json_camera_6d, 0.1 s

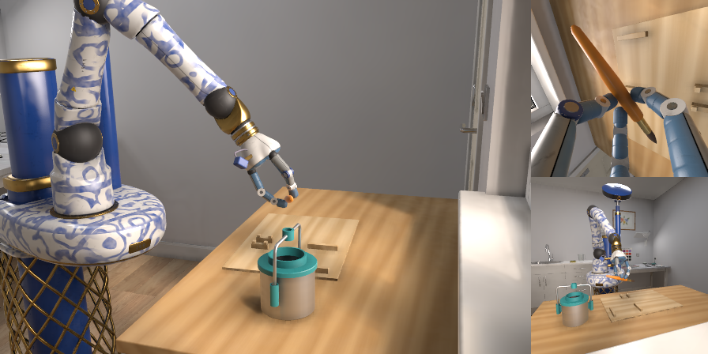R 54 36 1205, 60 80 0, -40 30 87, 15, tips 0 -11 146, 21 12 150, -9 7 146. Base. Camera 496, -2 -97 -26
{"arm": {"position": [0.054, 0.036, 1.205], "rotation": [-0.694, 0.519, -0.499, -0.399, 0.300, 0.866], "gripper": 0.015, "thumb": [0.000, -0.011, 0.146], "index": [0.021, 0.012, 0.150], "middle": [-0.009, 0.007, 0.146]}, "base": [0.000, 0.000, 0.000]}

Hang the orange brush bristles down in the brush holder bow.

{"arm": {"position": [0.067, 0.014, 1.169], "rotation": [-0.571, 0.492, -0.657, -0.424, 0.509, 0.749], "gripper": 0.000, "thumb": [0.000, -0.011, 0.146], "index": [0.015, 0.009, 0.148], "middle": [-0.007, 0.008, 0.146]}, "base": [0.000, 0.000, 0.000]}
